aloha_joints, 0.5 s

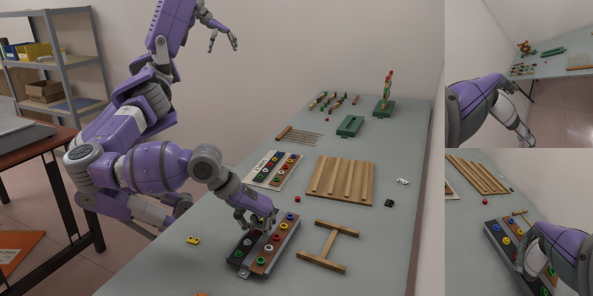R joints 147 124 -105 108 80 -59 0, 332 -578 24, 0 0 -100, 97 -25 0, 0, tips 17 40 105, 20 51 107, 6 44 68, -10 41 60. L joints 53 101 31 118 103 -94 33, 391 349 309, 0 0 -100, -100 0 0, 96, tips 15 12 123, 21 -106 124, 4 -106 125, -13 -107 122. Torso joints 265. Camera 202 -1178 541, 9 90 -43, 99 -13 -6
[0.916, 1.756, 0.540, 2.057, 1.805, -1.639, 0.576, 1.00, 0.015, 0.012, 0.123, 0.021, -0.106, 0.124, 0.004, -0.106, 0.125, -0.013, -0.107, 0.122, 2.572, 2.160, -1.829, 1.890, 1.398, -1.037, -0.003, 0.00, 0.017, 0.040, 0.105, 0.020, 0.051, 0.107, 0.006, 0.044, 0.068, -0.010, 0.041, 0.060, 0.265]

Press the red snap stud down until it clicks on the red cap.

[0.903, 1.777, 0.541, 2.055, 1.813, -1.621, 0.580, 1.00, 0.015, 0.012, 0.123, 0.021, -0.106, 0.124, 0.004, -0.106, 0.125, -0.013, -0.107, 0.122, 2.572, 2.156, -1.903, 1.865, 1.384, -0.967, -0.012, 0.00, 0.018, 0.049, 0.101, 0.021, 0.043, 0.102, 0.006, 0.044, 0.065, -0.010, 0.042, 0.058, 0.264]
